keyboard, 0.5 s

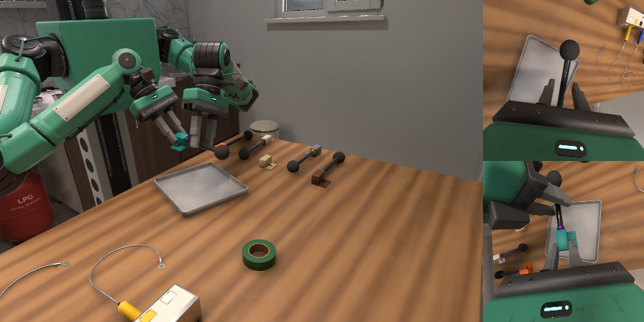R -175 270 744, 55 80 -25, -64 21 -74, 20. L -105 272 684, -14 90 -41, -61 -41 -68, 36. Camera 405, -2 42 91, 100 4 0

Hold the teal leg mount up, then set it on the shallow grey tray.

R> a2 f5 s3 k1 q2 x20 L> d19 r29 w11 q1 l2
